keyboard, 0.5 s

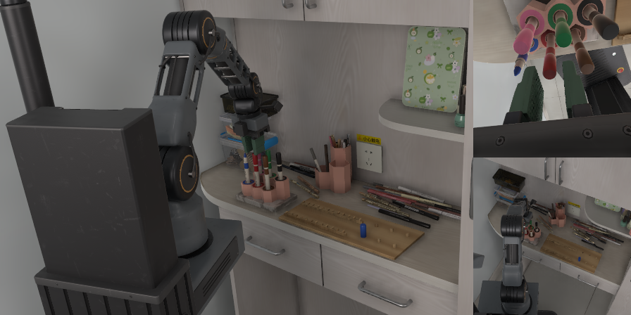R -17 603 1534, 5 100 5, 71 0 -70, 25. Base. Camera 776, -4 38 92, 99 11 0

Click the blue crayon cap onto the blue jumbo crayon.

> d52 r11 s65 j1
